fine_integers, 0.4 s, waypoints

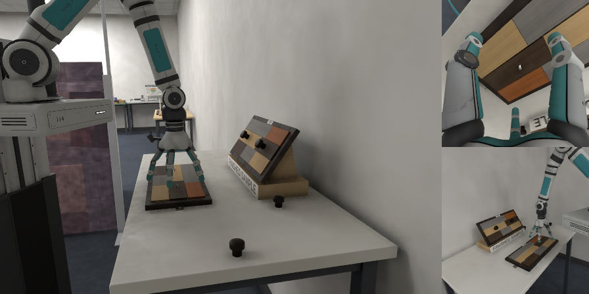R 402 168 73, 0 0 -100, 93 37 0, 158, tips 0 -91 146, 86 -28 147, 53 73 147, -53 73 146, -86 -28 147. Base. Camera 723 -730 364, -18 96 -21, 98 18 -2
40249,16778,7322,17592,26018,30,15810,0,-9110,14636,8609,-2807,14658,5263,7259,14658,-5276,7267,14650,-8621,-2794,14668,0,0,0

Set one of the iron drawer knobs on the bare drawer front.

41362,16555,8791,17364,26174,3,14830,0,-8029,14657,7738,-2481,14678,4748,6528,14661,-4758,6535,14654,-7749,-2468,14686,5,3,1
